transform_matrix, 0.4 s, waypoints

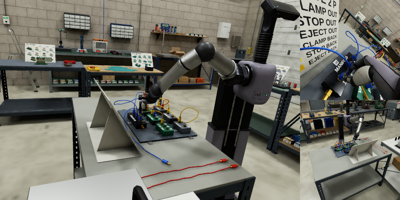R 7 -621 84, 3 -17 -99, -96 -26 1, 0, tips 13 33 103, 14 46 104, 5 37 58, -8 34 52. Base. Camera 1104 -745 503, -95 15 -29, 13 99 8
matrix: 0.261 -0.965 0.031 0.007 -0.950 -0.263 -0.169 -0.621 0.171 0.015 -0.985 0.084; gripper: 0.000; thumb: 0.013 0.033 0.103; index: 0.014 0.046 0.104; middle: 0.005 0.037 0.058; ring: -0.008 0.034 0.052
base: 0.000 0.000 0.000

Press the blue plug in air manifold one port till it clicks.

matrix: 0.257 -0.966 0.036 0.008 -0.953 -0.260 -0.154 -0.622 0.158 0.005 -0.987 0.078; thumb: 0.015 0.052 0.096; index: 0.018 0.028 0.096; middle: 0.005 0.037 0.055; ring: -0.008 0.034 0.050
